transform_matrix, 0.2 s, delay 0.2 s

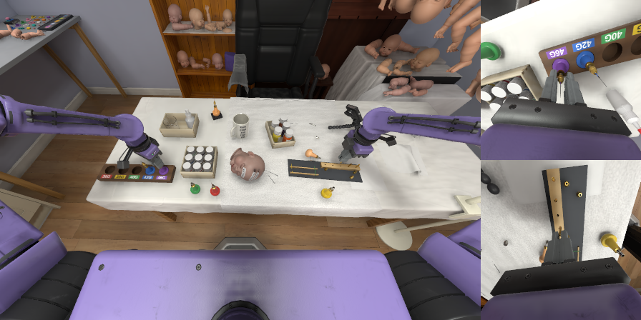R 479 -430 90, 0 -1 -100, -100 1 0, 4. L 453 338 90, 0 0 -100, 47 88 0, 18. Base. Head 0 58. Camera 119 -1 652, 53 0 -85, 0 -100 0
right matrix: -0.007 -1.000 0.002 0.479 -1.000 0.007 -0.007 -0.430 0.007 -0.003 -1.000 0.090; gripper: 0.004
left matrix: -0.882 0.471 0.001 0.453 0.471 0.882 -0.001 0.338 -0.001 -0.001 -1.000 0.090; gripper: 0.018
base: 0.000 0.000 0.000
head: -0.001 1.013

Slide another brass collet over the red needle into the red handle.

right matrix: -0.007 -1.000 -0.004 0.455 -1.000 0.007 -0.007 -0.318 0.007 0.004 -1.000 0.126; gripper: 0.001
left matrix: -0.864 -0.503 0.000 0.453 -0.503 0.864 0.000 0.338 0.000 0.000 -1.000 0.090
head: -0.002 1.011
